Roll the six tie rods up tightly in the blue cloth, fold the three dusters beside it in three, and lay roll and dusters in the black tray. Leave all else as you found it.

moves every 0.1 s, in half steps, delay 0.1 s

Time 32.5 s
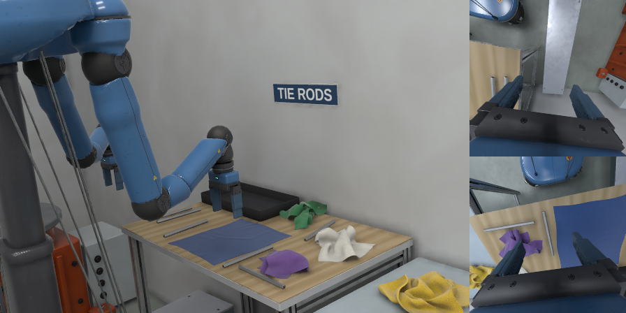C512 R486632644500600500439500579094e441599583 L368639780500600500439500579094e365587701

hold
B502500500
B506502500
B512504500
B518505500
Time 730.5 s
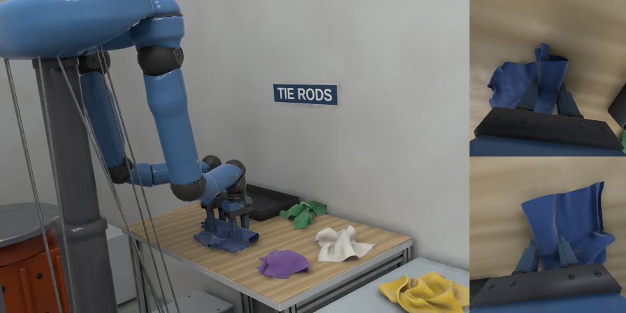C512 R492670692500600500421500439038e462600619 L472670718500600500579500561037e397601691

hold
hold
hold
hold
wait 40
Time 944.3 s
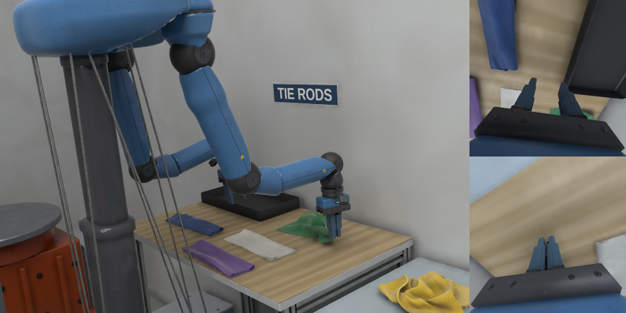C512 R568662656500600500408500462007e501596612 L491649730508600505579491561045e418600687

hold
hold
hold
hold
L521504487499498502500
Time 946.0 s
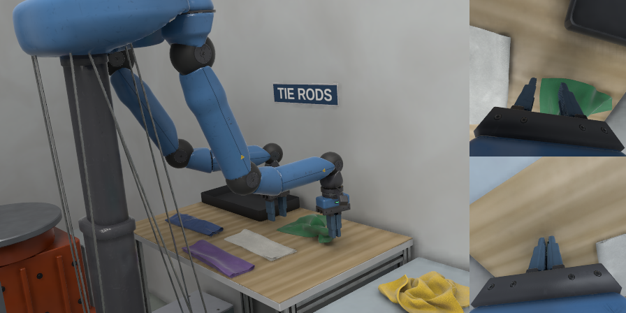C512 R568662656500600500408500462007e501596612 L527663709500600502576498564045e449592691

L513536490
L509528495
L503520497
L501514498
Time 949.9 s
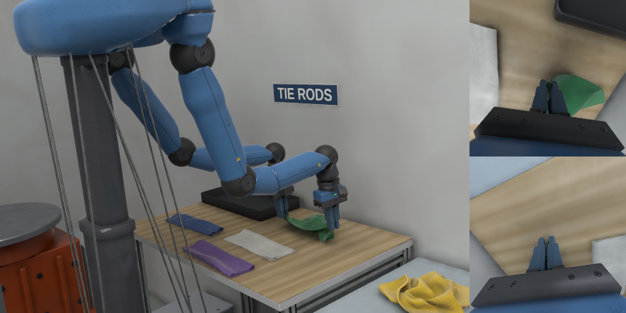C512 R567655657507600505413508451007e496598610 L531660711506600505577492563010e450591690

R489440510514490478500 L482428507515502481500
R486436511515492476500 L479426508516500479500
R486434511515492476500 L477426507519500478500
R484434511515492476500 L477424507519502478500
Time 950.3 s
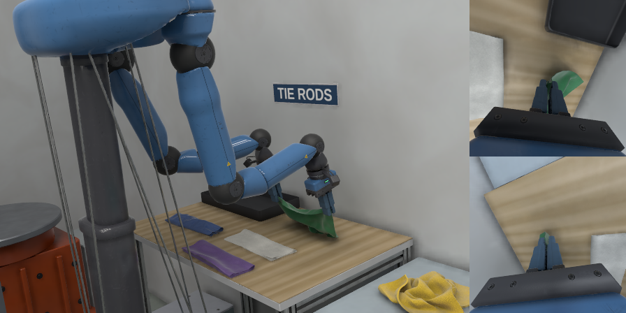C512 R565642660522596516420527447007e488600605 L527644712521597516576474560010e437597687

R484436511514492478500 L480426506518502479500
R483436508514492478500 L480428506517500481500
R484438506513496480500 L481432504515500481500
R482438505513498482500 L479436504514500482500
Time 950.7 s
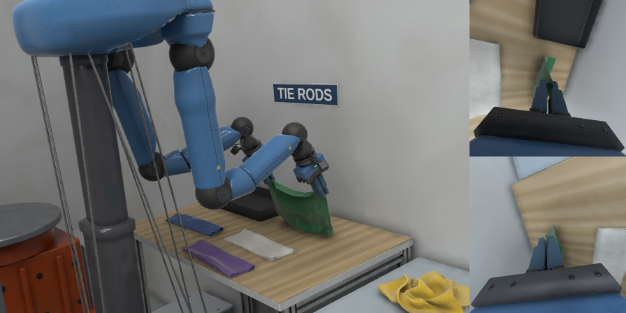C512 R561627662537589528430546446007e479601599 L522628714536589528570454555010e426599684

R481438504514500484500 L477438503514500484500
R477440503514500484500 L477438503514500484500
R477440503512500483500 L478438501513500482500
R479438504512500483500 L476438500512500483500
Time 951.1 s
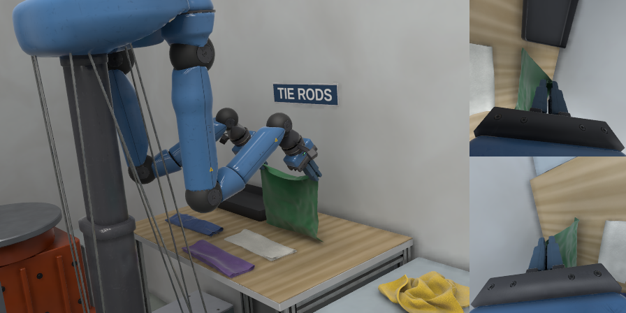C512 R556614663548580537437561451007e473601594 L517613715547580537563440549010e418601683

R478440501514500484500 L477440503514500484500
R480446500513500486500 L479446502513500486500
R484456502509500489500 L482454501509500489500
R491474500505500494500 L491474500505500494500
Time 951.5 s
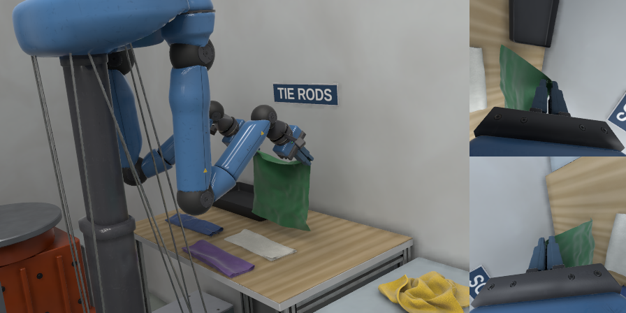C512 R552600663557569544445572458007e469600589 L512600715556570544555428543010e411601682

hold
L502500501
hold
hold
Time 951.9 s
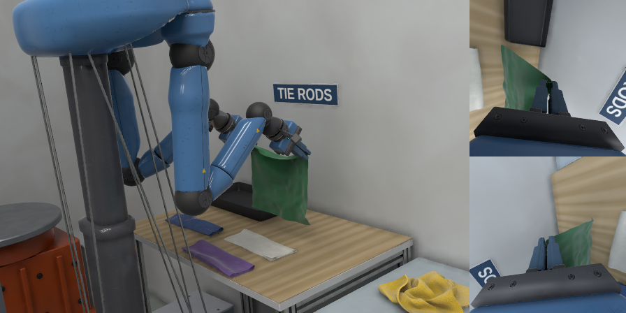C512 R550597663559567545447574459007e468600588 L511597715558567546553426541010e410601682

hold
L498498499
hold
hold
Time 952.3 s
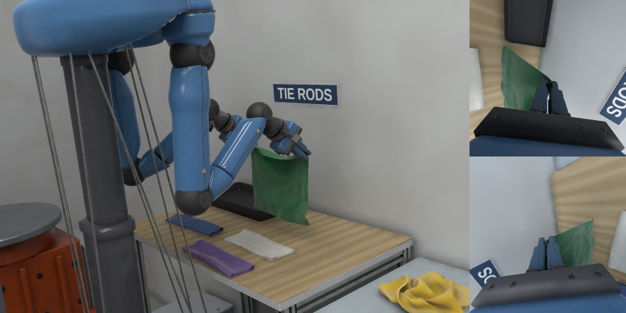C512 R550597663559567546447574459007e468600588 L511597715558567546553426541010e410601682

L500500500
hold
hold
hold
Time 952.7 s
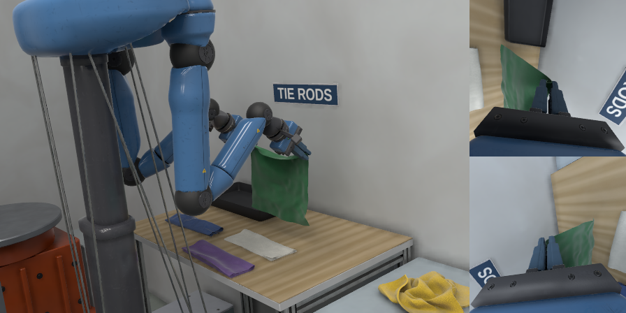C512 R551597663559567546447574459007e468600588 L511597715558567546553426541010e410601682

hold
hold
hold
hold
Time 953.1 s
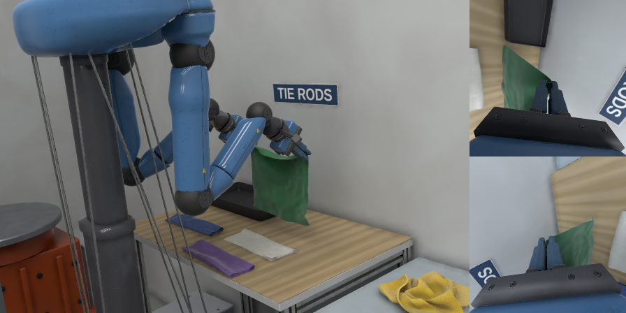C512 R550597663559567546447574459007e468600588 L511597715558567546553426541010e410601682

hold
hold
R495506498501500498500 L495508498501500498500
R492514494502500496500 L489518495502500496500
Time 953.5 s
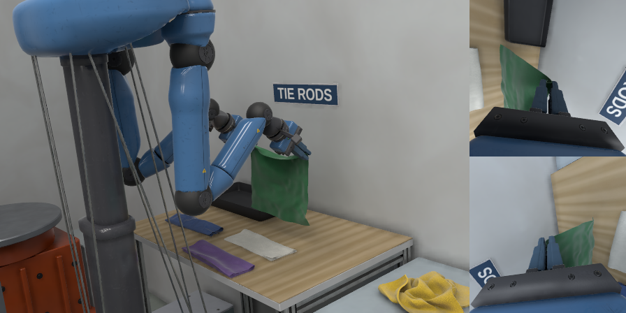C512 R551597663559567546447574459007e468600588 L511597715558567546553426541010e410601682

R489516491 L485522494
R489516491503500497500 L486522492503500497500
R489516491 L488522492
R491518491501500498500 L487522494501502498500
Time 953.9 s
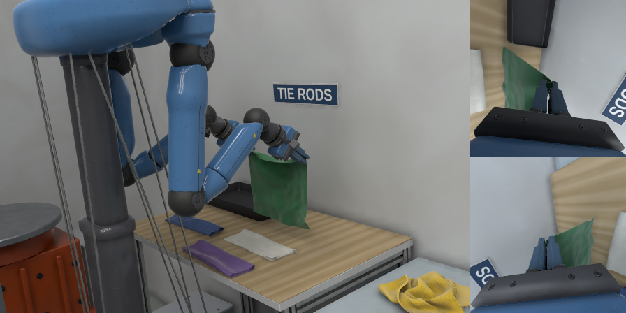C512 R548601661560565547449576460007e463599583 L508601713559565547552424540010e403601681

R491518491502500496500 L489522495502500496500
R491516491 L489522495
R491516491503500499500 L488522492503500499500
R491516491503500497500 L487520494503502499500
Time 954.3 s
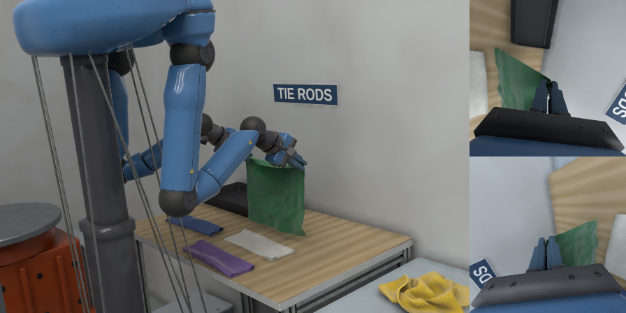C512 R546605659561563547450578461007e458597579 L506606712561564548550423539010e396600681

R495518496 L495522498
R504520502500500500500 L501524503
R518524513497500503500 L515526515497498501500
R531526523495500506500 L531528525496498505500
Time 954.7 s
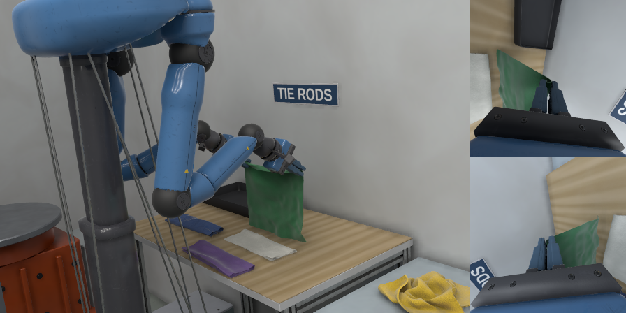C512 R545608658562562548451579462007e456596576 L504611711561563548550422538010e392599681

R536530527494500508500 L536530527494500508500
R536532527494500508500 L536530527494502508500
R534534526494500508500 L532532525494500508500
R532536525494500508500 L529532524494500508500
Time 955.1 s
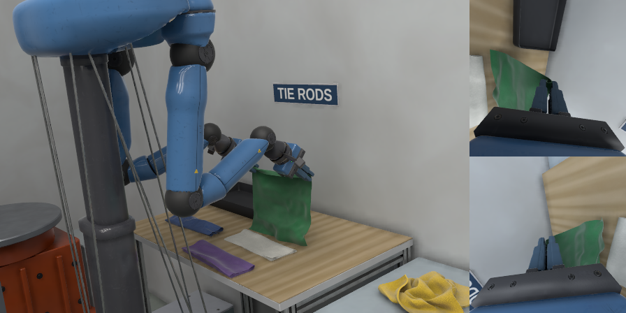C512 R553615664559567546447574459007e463599584 L511618717558567546554426541010e401601680

R531536525494500508500 L529534524492500508500
R531536525492500508500 L530536522491500509500
R530536522494500508500 L528536521494500508500
R528536521495500506500 L526532520498500505500
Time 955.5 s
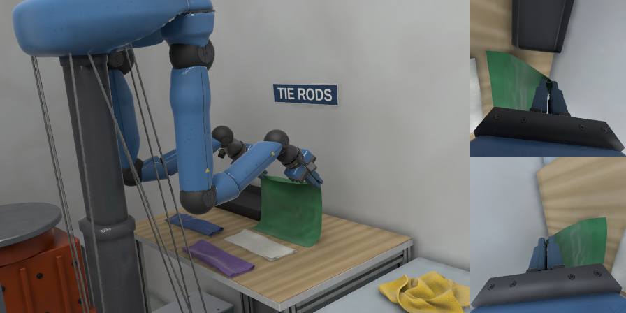C512 R560624670554573542443569455007e472601593 L518626723553574542558432545010e411601682

R526534520496500505500 L524530519496500505500
R526534520496500505500 L522530519496500505500
R527534518498502505500 L522532519498500505500
R527532518498502505500 L525532518498500505500
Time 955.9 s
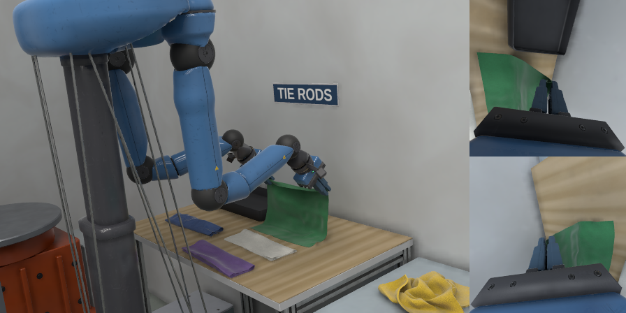C512 R566632675551577539440564453007e478601599 L524634727550577539561436547010e418601684

R526532520496500505500 L525532518497500503500
R526534520496500505500 L524532519497500503500
R524534519497500503500 L524530519496500505500
R526532520498500504500 L522530519496500505500
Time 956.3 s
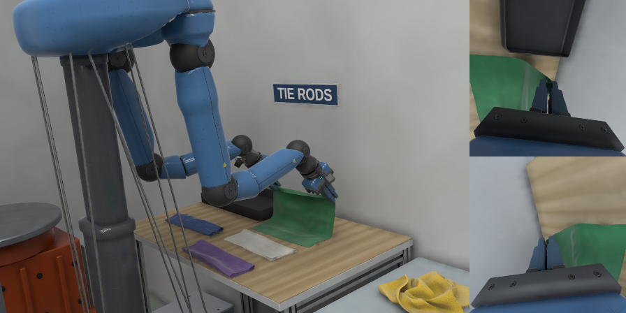C512 R572640679548580537437560451007e485600605 L530641732548580537563440549010e425600686

R526534520498500505500 L522530519498500504500
R525534518496500505500 L525532518498500504500
R525534518496500505500 L525532518496500505500
R526532520497500503500 L522530519496500505500
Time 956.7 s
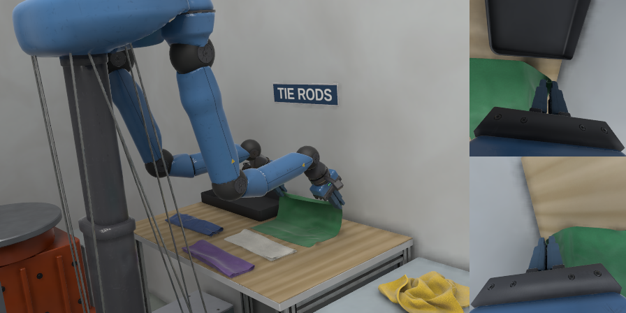C512 R578648684545582535435557450007e492599611 L535648736545582535565443550010e433598689

R526530520497500503500 L522530519496500505500
R521528518498500504500 L521528516
R511516509 L511514509499500502500
R504504502 L501502503
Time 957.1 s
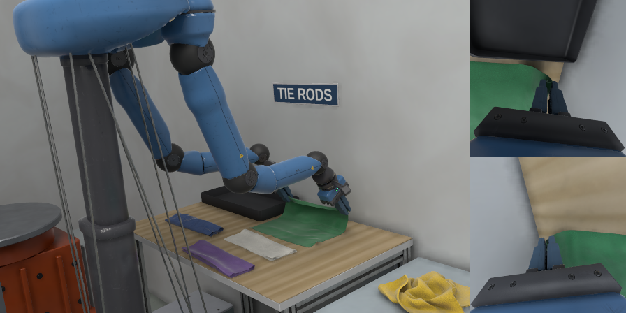C512 R584655688543584533433554448007e499596617 L540655740542585533567447552010e441595693

R499498497500500500500
hold
R498498499
hold
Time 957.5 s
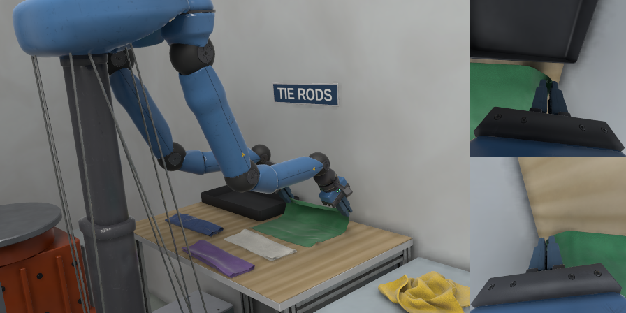C512 R584655688542584533433554448007e500596617 L540656740541585533567447552010e442594694

R501500503
hold
hold
hold
